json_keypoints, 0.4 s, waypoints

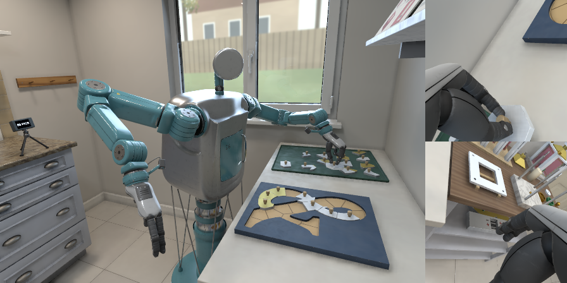R 198 -540 122, -5 0 -100, 88 -47 -5, 96, tips 15 -12 123, 21 106 124, 4 106 125. L 514 304 85, 0 0 -100, -96 27 0, 1, tips 15 -36 124, 16 -60 126, 7 -44 65. Base. Camera 635 -908 527, -52 80 -28, 84 54 -4
{"right": {"points": [204.2, -539.9, 242.1, 147.0, -512.3, 124.9, 249.2, -567.0, 119.6], "thumb": [15.0, -12.0, 123.1], "index": [21.2, 105.6, 124.2], "middle": [4.0, 106.3, 125.3]}, "left": {"points": [514.5, 304.0, 204.8, 503.7, 307.1, 84.8, 524.1, 301.4, 84.7], "thumb": [15.4, -35.8, 124.2], "index": [15.9, -59.7, 125.8], "middle": [6.5, -44.1, 64.8]}, "base": [0.0, 0.0, 0.000]}

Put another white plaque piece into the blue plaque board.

{"right": {"points": [204.2, -540.1, 242.0, 147.1, -512.3, 124.8, 249.2, -567.1, 119.5]}, "left": {"points": [517.2, 193.0, 205.6, 509.8, 200.0, 85.6, 524.6, 186.5, 85.6], "thumb": [16.2, -42.3, 122.4], "index": [16.8, -53.9, 123.5], "middle": [6.5, -44.1, 64.6]}}
